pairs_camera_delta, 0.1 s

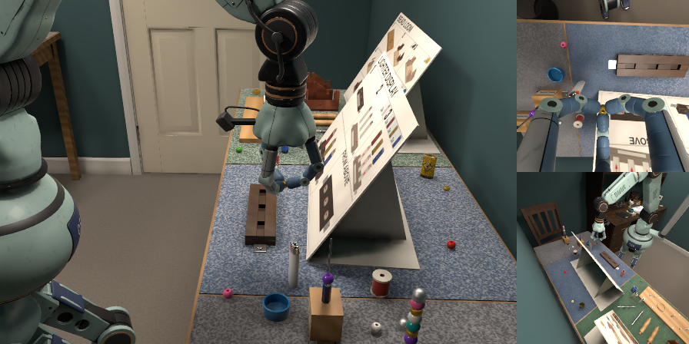R 40 25 806, 0 88 48, 51 -41 75, 9, tips 0 -13 132, 11 6 132, -11 6 132. Base. Camera 548, 0 -88 -47

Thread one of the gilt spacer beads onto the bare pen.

position x=+17 y=+7 z=-52 rotation rx=-0.4 ry=+0.1 rz=+0.0 grip=-9 thumb thumb_x=+0 thumb_y=+2 thumb_z=-1 index index_x=-4 index_y=-2 index_z=-2 middle middle_x=+3 middle_y=-2 middle_z=-2
